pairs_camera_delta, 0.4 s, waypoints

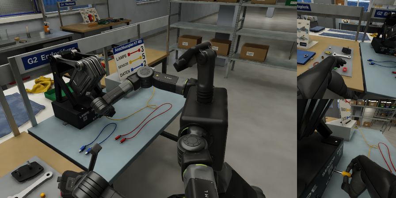R -277 101 1253, -40 61 69, 58 -41 70, 2, tips 18 34 106, 18 58 108, 6 45 63, -10 43 56, -22 42 51. L -224 272 704, 9 34 93, 99 6 -12, 96, tips 15 12 123, 21 -106 124, 4 -106 125, -13 -107 122, -28 -104 102. Base. Camera 757, 0 -87 -50

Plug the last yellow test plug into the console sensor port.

R: position x=-8 y=-4 z=+5 rotation rx=-0.9 ry=+2.5 rz=-0.4 grip=-2 thumb thumb_x=+0 thumb_y=+3 thumb_z=-2 index index_x=+1 index_y=-5 index_z=-2 middle middle_x=+0 middle_y=+0 middle_z=+0 ring ring_x=+0 ring_y=+0 ring_z=+0 little little_x=+1 little_y=-1 little_z=+1 | L: position x=+0 y=+0 z=+0 rotation rx=+0.0 ry=-0.2 rz=+0.1 thumb thumb_x=+0 thumb_y=+0 thumb_z=+0 index index_x=+0 index_y=+0 index_z=+0 middle middle_x=+0 middle_y=+0 middle_z=+0 | base forward=+0 left=+0 turn_left=+0.0
